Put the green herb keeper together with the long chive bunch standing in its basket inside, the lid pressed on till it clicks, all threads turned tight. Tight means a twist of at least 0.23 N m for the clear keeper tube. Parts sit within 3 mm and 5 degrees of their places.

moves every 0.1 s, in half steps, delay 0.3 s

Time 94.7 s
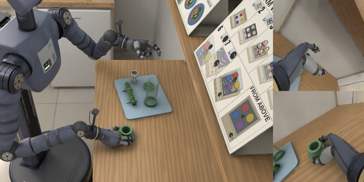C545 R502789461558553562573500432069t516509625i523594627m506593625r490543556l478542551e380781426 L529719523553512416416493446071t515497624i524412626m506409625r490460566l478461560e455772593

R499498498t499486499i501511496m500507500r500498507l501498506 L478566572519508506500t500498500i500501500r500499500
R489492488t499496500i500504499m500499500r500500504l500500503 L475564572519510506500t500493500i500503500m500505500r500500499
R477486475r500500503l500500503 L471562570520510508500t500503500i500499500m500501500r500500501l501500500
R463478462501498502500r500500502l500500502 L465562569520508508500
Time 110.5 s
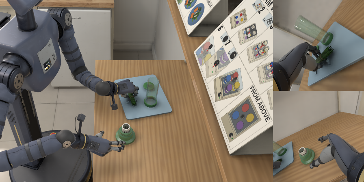C545 R489770439545558569584500446095t515491624i523601626m506602625r490540566l478539559e373751390 L509788524520587544410534474021t515472625i524435626m506435625r490459566l479461560e437784559

Lt500493499i499504499m500503499
L500502500t501487497i499506498m500505498l500499499
Lt501480495i498508497m499507496r500500497l500500497
Lt502478494i498510497m499509496l501500497
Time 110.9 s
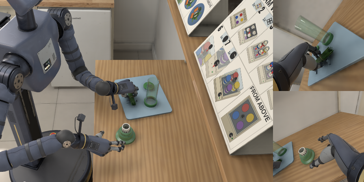C545 R489770439545558569584500446095t515491624i523601626m506602625r490540566l478539559e373751390 L509788524520587544410535474020t515473626i525438626m506437626r490459566l479461560e437784559

Lr500500497l501500497
Lr500500497l501499497
hold
Lr500500497l500500498
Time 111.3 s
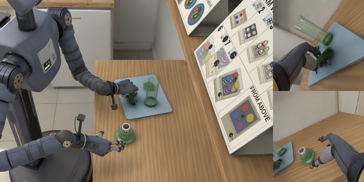C545 R489770439545558569584500446095t515491624i523601626m506602625r490540566l478539559e373751390 L509788524520587544410534474019t514472626i524439626m506437626r490459563l479461557e437784559

Ll500500498
L500486500r500499497l500500498
L500464500l500499498
L501446494496500501500
L499438488491504501500r499499498l500499499
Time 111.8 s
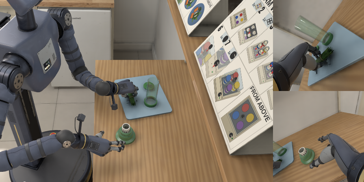C545 R489770439545558569584500446095t515491624i523601626m506602625r490540566l478539559e373751390 L509788524520587544410534474018t515472626i524438626m506437626r490460559l479460553e437784559

L497446478481506501500l500499499
L497462468472508502500e516492484
L498472462468512503500r500499499e521492495
L497472461465512503500e523492498
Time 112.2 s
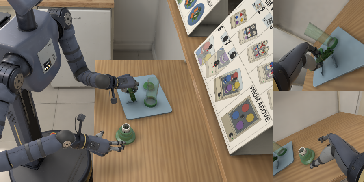C545 R490771439545558569584500446095t515491624i523601626m506602625r490540566l478539559e373751390 L509776522521589540409533474018t515472626i524438626m506437626r490458557l479459551e440783555

L497472461465512503500e520492498
L497474461465512503500e519492499
L498474460465512503500e517494500
L497474461465512503500e516494501
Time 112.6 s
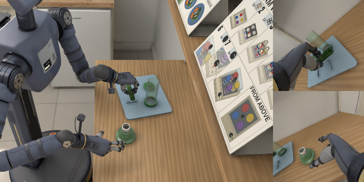C545 R490771439545558569584500446095t515491624i523601626m506602625r490540566l478539559e372751390 L508770512521597515407524474018t515472626i524438626m506437626r490457556l478459551e444781553

L497474461465512503500e513494505
L497476461463512504500e504498499
L498476460463512504500e500500497
L497476458465512503500e502500503
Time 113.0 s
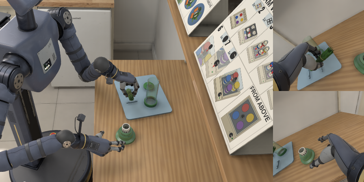C545 R489771439545558569584500446095t515491624i523601626m506602625r490540566l478539559e372751390 L508765503519597488404516478018t515472626i524438626m506437626r490457556l478459551e448780553

L498476460465512503500e508500511
L497478461465512503500e509500516
L497478461465512503500e507500517
L498476460464512501500e507500520
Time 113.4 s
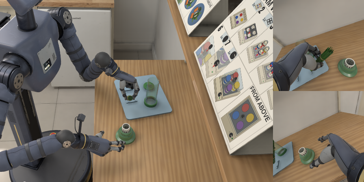C545 R489770439545558569584500446095t515491624i523601626m506602625r490540566l478539559e372751390 L507760494516592464402510482018t515471626i524438626m506437626r490457556l478459551e449779553

L498478460464512501500e506500523
L497478458463512504500e506500523
L497478458463512504500e506498523
L497480458465512503500e506498523
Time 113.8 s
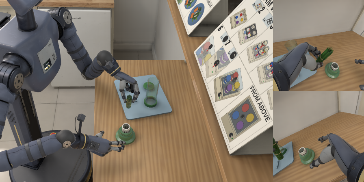C545 R489771439545558569584500446095t515491624i523601626m506602625r490540566l478539559e373751390 L506754483509578438401504490018t515471626i524438626m506438626r490457556l478459551e451779556

L499480457465512503500e506498523
L500480458465512503500e508498521
L499484461465512503500e506498523
L497490465470510502500e505498524
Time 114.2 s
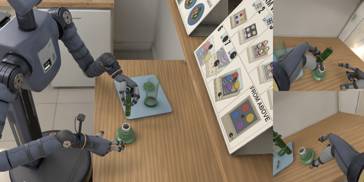C545 R489770439545558569584500446095t515491624i523601626m506602625r490540566l478539559e373751390 L506749473501559419400500499018t514471626i524438626m506438626r490457556l478459551e452779561

L497506475480506502500e505496528
L499526488490504500500e505496535
L499526498e502498528
L500514503500500500500e501500512
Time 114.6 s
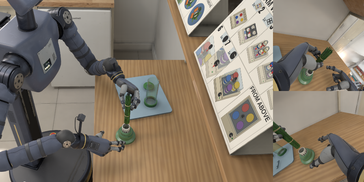C545 R490770439545558569584500446095t515491624i523601626m506602625r490540566l478539559e372751390 L505745464493539408400499507018t514471626i524438626m506438626r490457556l478459551e454778565

hold
hold
L499500498503500500500
L500502500506500501500
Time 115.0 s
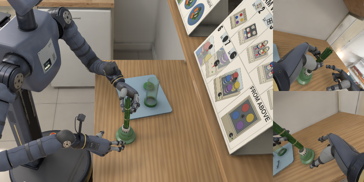C545 R490771439545558569584500446095t515491624i523601626m506602625r490540566l478539559e372751390 L505749463492537407400499508018t514471626i524438626m506438626r490457556l478459551e455777570

L500504500507500500500
L500504500507500500500
L499504498507500500500
L499504498507500500500
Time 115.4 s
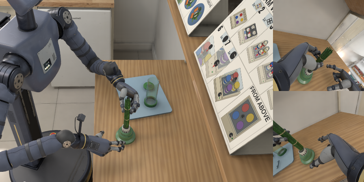C545 R489770439545558569584500446095t515491624i523601626m506602625r490540566l478539559e372751390 L505750463492539408400499508018t514471626i524438626m506438626r490457556l478459551e456777570

L500506500507500500500
L500506500507500500500
L500514500
L500522500
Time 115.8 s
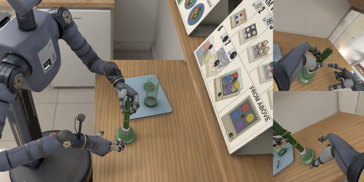C545 R489770439545558569584500446095t515491624i523601626m506602625r490540566l478539559e373751390 L505751463492544411400498508018t514471626i524438626m506438626r490457556l478459551e457776569

L500536500
L498544501
L498550501
L500552500
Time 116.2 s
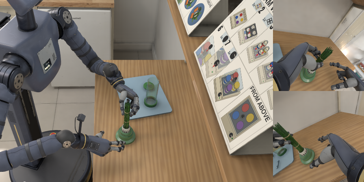C545 R489771439545558569584500446095t515491624i523601626m506602625r490540566l478539559e372751390 L505755463492546412400498508018t514471626i524438626m506438626r490457556l478459551e457777570

L500546500e485506513
L500534500
L501520502
hold
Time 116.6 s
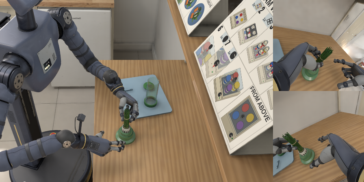C545 R489770439545558569584500446095t515491624i523601626m506602625r490540566l478539559e373751390 L505766463492546412400498508018t514471626i524438626m506438626r490457556l478459551e452779572

hold
hold
L500500500t502484496i499506498m500505498r500500501l500500501
Lt501503500i500490501m501489501r500501504l500500503
Lt500525500i500472501m501476501r500502508l501502507
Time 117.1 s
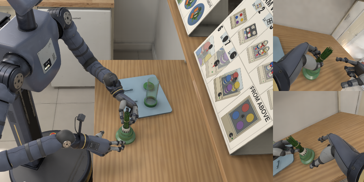C545 R489770439545558569584500446095t515491624i523601626m506602625r490540566l478539559e373751390 L505769463492546412400498508018t514471626i524438626m506438626r490457556l478459551e450780574

Lt500533499i499468499m500471500r500501505l500502504
Li499476498m500476498l500501502
Lr500500502l500500502
hold
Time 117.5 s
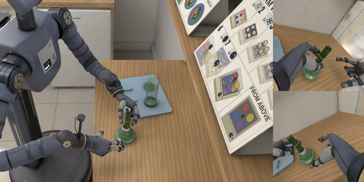C545 R489771439545558569584500446095t515491624i523601626m506602625r490540566l478539559e372751390 L505769463492546412400498508048t515484626i524419628m507421627r490459562l479460556e450780574

Lr500500502
L497498500r500500502l501500501
Ll501500501
Lr500501501
hold
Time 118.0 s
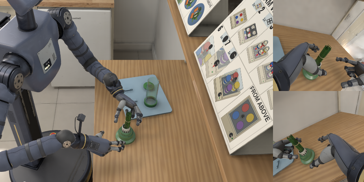C545 R489770439545558569584500446095t515491624i523601626m506602625r490540566l478539559e372751390 L505769463492546412400498508085t515504624i524403626m506403625r490459564l478460558e450780574

L498498501
hold
L501494512
L503486532
L506478554
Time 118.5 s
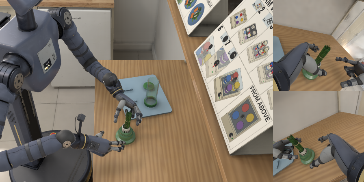C545 R489770439545558569584500446095t515491624i523601626m506602625r490540566l478539559e372751390 L505769463492546412400498508085t515504624i524403626m506403625r490460566l479461559e450780573

L509470572500498500500
L513462581502494499500
L520456584503490500500e513478560
L526452582506484501500e515474553
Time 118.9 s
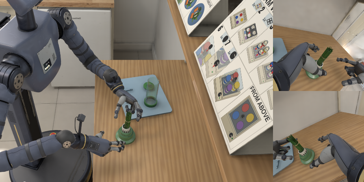C545 R489771439545557569584500446095t515491624i523601626m506602625r490540566l478539559e372751390 L505766469493546412400498508085t515504624i524403626m506403625r490460566l479461559e450779579

L531446581506482501500
L533444582506480501500
L533446582507480500500
L532446583507480500500
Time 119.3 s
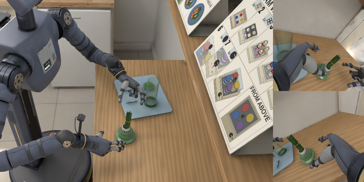C545 R489770439545558569584500446095t515491624i523601626m506602625r490540566l478539559e373751390 L509757487499548412400498500085t515504624i523403626m506403625r490460566l479461559e452774592

L532446583506480501500
L533460585506478501500
L535484588507478500500e496472550
L534512583507478500500e475482552
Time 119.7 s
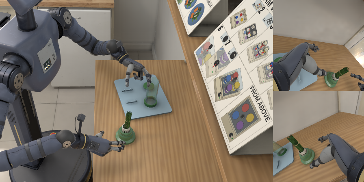C545 R489771439545558569584500446095t515491624i523601626m506602625r490540566l478539559e372751390 L517746505512552416401498485085t515504624i523403626m506403625r490460566l479461559e456768600

L530540574506480501500
L523550557504486499500
L516542540504490499500
L509524523
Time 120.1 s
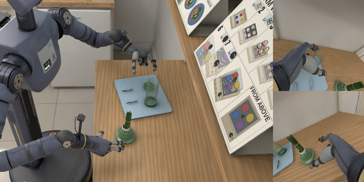C545 R489771439545558569584500446095t515491624i523601626m506602625r490540566l478539559e372751390 L525742524525556421405499469085t515504624i523403626m506403625r490460566l479461559e455763610

L504510509501496502500
L501502502500498500500
hold
hold
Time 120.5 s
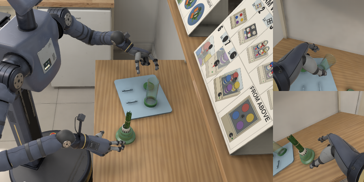C545 R489770439545558569584500446095t515491624i523601626m506602625r490540566l478539559e372751390 L528750534531558425408500461085t515504624i523403626m506403625r490460566l479461559e447763615

L505506487
L512514472
L517522458
L520526452
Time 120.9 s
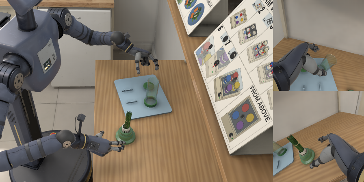C545 R489771439545558569584500446095t515491624i523601626m506602625r490540566l478539559e372751390 L529750534532558425408500461085t515504624i523403626m506403625r490460566l479461559e447764615

L520526452
L517524458
L511518468
L508514477
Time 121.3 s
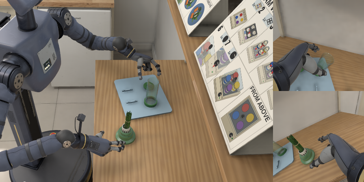C545 R490771439545558568584500446095t515491624i523601626m506602625r490540566l478539559e372751390 L532755526532558425408500461085t515504624i523403626m506403625r490460566l479461559e450768607

L505506487
hold
hold
hold
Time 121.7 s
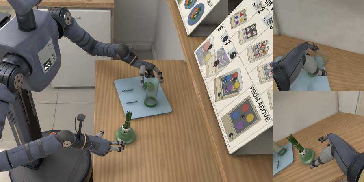C545 R489771439545558569584500446095t515491624i523601626m506602625r490540566l478539559e372751390 L535759518532558425408500461085t515504624i523403626m506403625r490460566l479461559e452771600

hold
hold
L500500503
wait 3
Lt500495500i500504500m500505500
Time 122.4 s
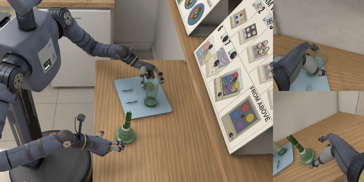C545 R489771439545558569584500446095t515491624i523601626m506602625r490540566l478539559e372751390 L535759518532558425408500461085t515504624i523403626m506403625r490460566l479461559e452771599

hold
Lt500495500i500504500m500505500
Lt500495500i500504500m500505500
Lt500495500i500504500m500505500
Lt500495500i500504500m500505500
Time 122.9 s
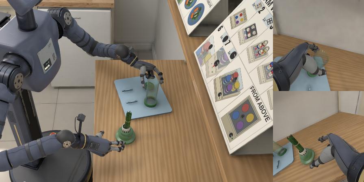C545 R489771439545558569584500446095t515491624i523601626m506602625r490540566l478539559e372751390 L535759518532558425408500461078t515500624i523406626m506407625r490460566l479461559e452771599

Lt500496500i500504500m500505500
Lt500496500i500504500m500505500
Lt500496500i500504500m500505500
Lt500496500i500504500m500505500
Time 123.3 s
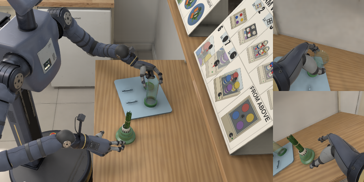C545 R489770439545558569584500446095t515491624i523601626m506602625r490540566l478539559e372751390 L535759518532558425408500461067t515494624i523411626m506413625r490460566l479461559e452771599

Lt500496500i500505500m500505500
Lt500501500i500505500m500499500
Li500505500m500499500
Lt500492500i500503500m500504500
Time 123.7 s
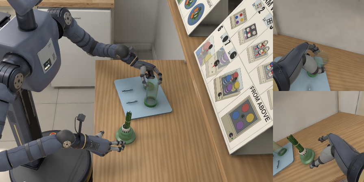C545 R489771439545558569584500446095t515491624i523601626m506602625r490540566l478539559e372751390 L535759518532558425408500461058t515490624i523416626m506418625r490460566l479461559e452771599

Lt502475497i499509499m500512498r500499498l500500498
Lt503460491i499516497m499519495r500500497
Lt503458488i498520496m499520494r500500497l500500497
L500500500t503458487i498522495m499522493r500500497
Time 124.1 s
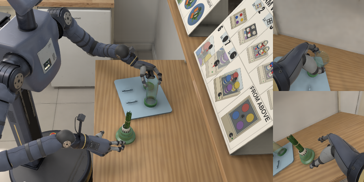C545 R489770439545558569584500446095t515491624i523601626m506602625r490540566l478539559e372751390 L535759518532558425408500461056t515491625i524420626m506419625r490460566l479461559e452771599

Lr500500497l501499498
Lr500500497l501499498
Li499522496r500500497l501499498
L500490500e511492505
L500470500r500499497l500500498
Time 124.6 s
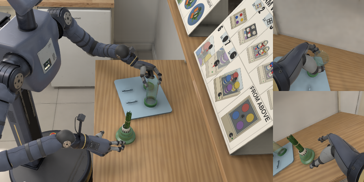C545 R489770439545558569584500446095t515491624i523601626m506602625r490540566l478539559e372751390 L535759518532558425408500461052t515487624i523420625m506420625r490460561l479460555e452771599

L495450493500504500500
L487440478500508500500
L478438459500512500500r499499499l500499499
L471436442500518500500
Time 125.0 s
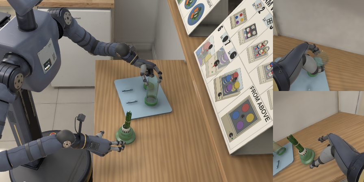C545 R490771439545558569584500446095t515491624i523601626m506602625r490540566l478539559e372751390 L535755518532558425408500461052t515487624i524420625m506420625r490459558l479459553e454770600

L466436431500522500500
L465434429500522500500r500498499l500500499
L463434431500522500500e555470449
L464434432500522500500
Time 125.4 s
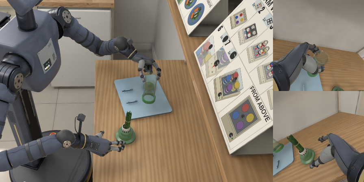C545 R490770439545558568584500446095t515491624i523601626m506602625r490540566l478539559e373751390 L530742508523558422404500471052t514487624i524420625m506420625r490458557l478458552e463767594

L466434431500522500500
L465434429498522501500
L465434429498522501500
L465436429500522500500
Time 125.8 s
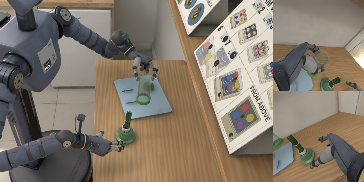C545 R490771439545558568584500446095t515491624i523601626m506602625r490540566l478539559e373751390 L522728493511559420401500487052t514487624i524420625m506420625r490457556l478459551e474761583

L462446429499520498500
L460464426499514498500e525458453
L463492433500508500500e519466475
L471522449e508488494
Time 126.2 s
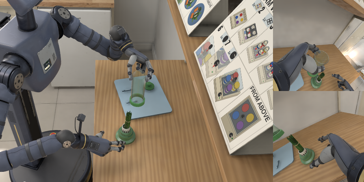C545 R490771439545558568584500446095t515491624i523601626m506602625r490540566l478539559e373751390 L515716479499558419400499501052t514487624i524420625m506420625r490457556l478459551e484752568

L482552471e491518509
L490568490e478540521
L493578500e469550529
L492582503e464550533
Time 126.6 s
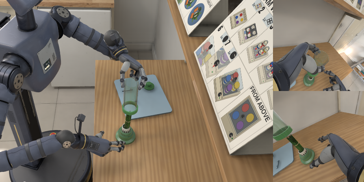C545 R489771439545558569584500446095t515491624i523601626m506602625r490540566l478539559e372751390 L507715464493559419400500508052t515487624i524420625m506420625r490457556l478459551e487746561

L492582503e461548532
L493578500e464542528
L497568500e468534525
L500552500e477524519
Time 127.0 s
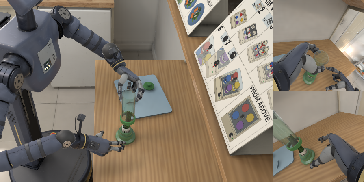C545 R490770439545558569584500446095t515491624i523601626m506602625r490540566l478539559e373751390 L505732464493558419400500508052t514487624i524420625m506420625r490457556l478459551e482755566

L501530502
L500512503
L498502501
hold
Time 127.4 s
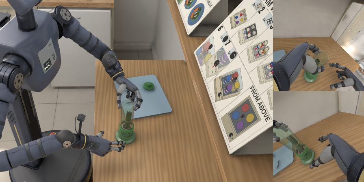C545 R490771439545558569584500446095t515491624i523601626m506602625r490540566l478539559e372751390 L505745463493558419400500508052t514487624i524420625m506420625r490457556l478459551e475762571

hold
hold
L500498500
hold
L500498500t505458488i498522496
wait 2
L499508498
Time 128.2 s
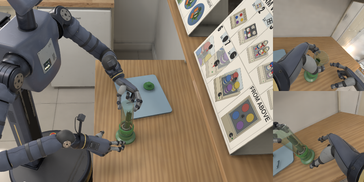C545 R490771439545558569584500446095t515491624i523601626m506602625r490540566l478539559e372751390 L504746464493558419400500508052t514487624i524420625m506420625r490457556l478459551e474763572

L499516496503500500500
L499520496
L499516498
L498514501
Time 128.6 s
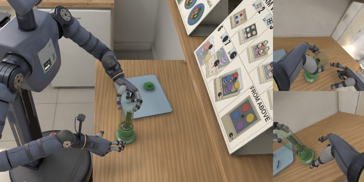C545 R490771439545558569584500446095t515491624i523601626m506602625r490540566l478539559e372751390 L504747463493558419400500508052t515487624i523420625m506420625r490457556l478459551e474763572

hold
hold
Lt502458487m500521494
hold
